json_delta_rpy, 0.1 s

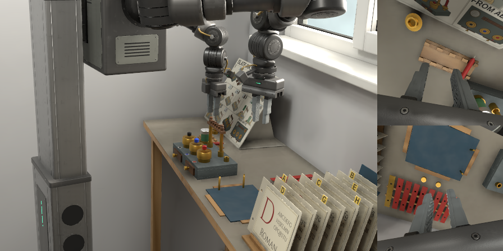R 400 -239 252, 0 0 -100, -37 93 0, 22. L 555 277 119, 1 0 -100, -2 -100 0, 35. Base. Camera -502 -1456 701, 46 84 -30, 88 -47 3

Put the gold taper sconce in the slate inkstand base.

{"left": {"position": {"x": 10.1, "y": 11.9, "z": -2.3}, "rotation": {"roll": 0.0, "pitch": 0.1, "yaw": 5.5}}}
